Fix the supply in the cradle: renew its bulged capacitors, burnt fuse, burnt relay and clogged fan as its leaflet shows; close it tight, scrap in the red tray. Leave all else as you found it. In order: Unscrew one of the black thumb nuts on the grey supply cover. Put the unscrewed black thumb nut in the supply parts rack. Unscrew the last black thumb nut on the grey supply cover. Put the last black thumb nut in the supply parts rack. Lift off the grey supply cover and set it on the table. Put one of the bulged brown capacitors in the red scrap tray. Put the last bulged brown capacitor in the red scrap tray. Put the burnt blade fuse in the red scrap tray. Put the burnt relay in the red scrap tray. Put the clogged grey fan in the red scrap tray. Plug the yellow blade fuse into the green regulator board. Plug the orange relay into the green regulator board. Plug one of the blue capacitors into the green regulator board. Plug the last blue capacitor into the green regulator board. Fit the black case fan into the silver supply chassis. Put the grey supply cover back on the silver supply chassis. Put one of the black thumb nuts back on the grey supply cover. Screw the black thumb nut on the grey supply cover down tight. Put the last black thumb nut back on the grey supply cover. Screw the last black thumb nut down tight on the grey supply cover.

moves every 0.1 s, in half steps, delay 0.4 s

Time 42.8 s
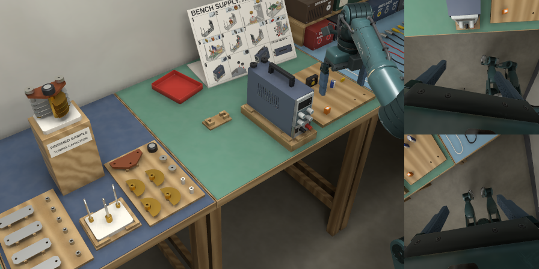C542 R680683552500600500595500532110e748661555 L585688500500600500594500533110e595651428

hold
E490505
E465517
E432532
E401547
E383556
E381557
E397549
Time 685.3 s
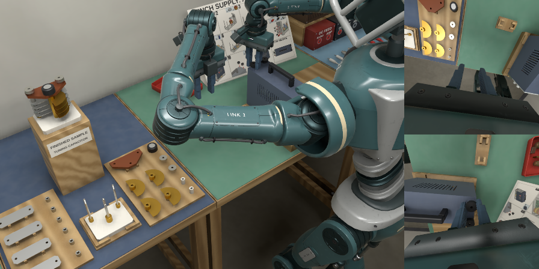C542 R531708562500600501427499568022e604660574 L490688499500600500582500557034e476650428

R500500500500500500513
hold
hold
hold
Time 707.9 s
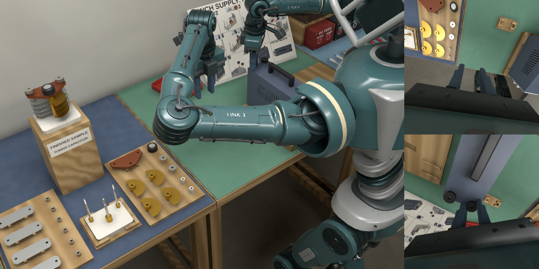C542 R530708562499600501470501405022e604661574 L490688499500600500582500557034e476650428

R500500500499574502500
R500500500499574502500
R500500500499572502500
R500500500499572502500
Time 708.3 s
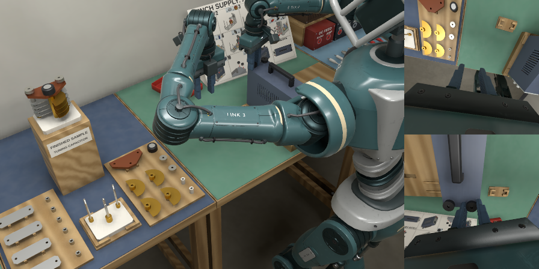C542 R530709562499600502426501432022e604661574 L490688499500600500582500557034e476650428

R500500500499574502500
R500500500499574502500
R500500500499574502500
R500500500499572502500
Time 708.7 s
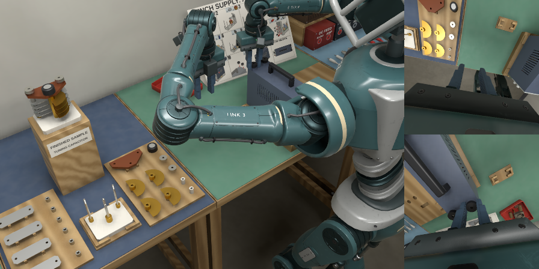C542 R530709562500600502402500482022e604661574 L490688499500600500582500557034e476650428

R500500500501572503500
R500500500501572503500
R500500500499548502500
R500500500500520500500
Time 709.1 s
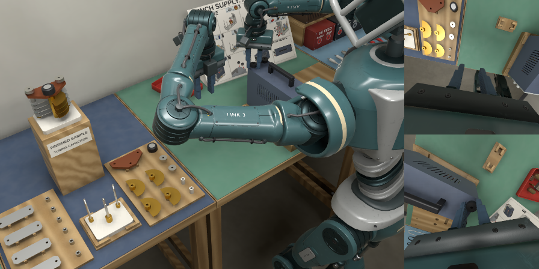C542 R530709562500600501407500537022e604660574 L490688499500600500582500557034e476650428

hold
hold
R500500500500500500515
R500500500500500500513
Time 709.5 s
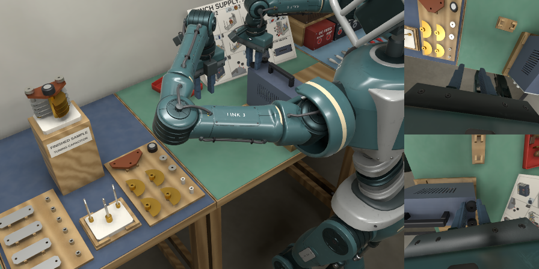C542 R530709562500600501430499571022e604660574 L490688499500600500582500557034e476650428

hold
hold
hold
hold
